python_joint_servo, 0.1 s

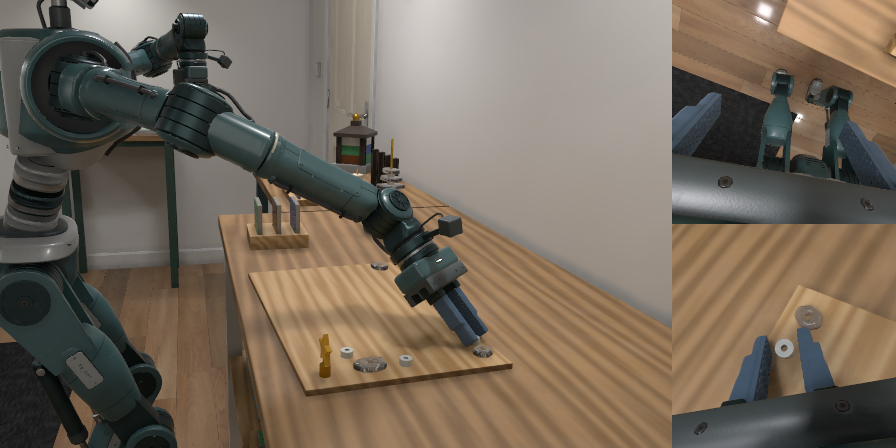R joints 79 68 -109 62 -131 44 83, 519 -693 26, 37 -60 -71, -85 -52 1, 26. L joints 102 51 -75 131 -69 103 -97, 309 170 250, 0 0 -100, 0 -100 0, 110. Torso joints 413. Base. Camera 19 -1359 387, 39 89 -25, 92 -39 2
right.servo_j([1.386, 1.186, -1.903, 1.074, -2.286, 0.762, 1.445])
right.gripper.move(0.026)
left.servo_j([1.775, 0.886, -1.316, 2.278, -1.197, 1.791, -1.689])
left.gripper.move(0.110)
torso.move(0.413)
base.move(0.000, 0.000, 0.000)

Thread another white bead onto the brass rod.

right.servo_j([1.380, 1.183, -1.903, 1.069, -2.286, 0.757, 1.447])
left.servo_j([1.775, 0.885, -1.316, 2.278, -1.197, 1.791, -1.689])
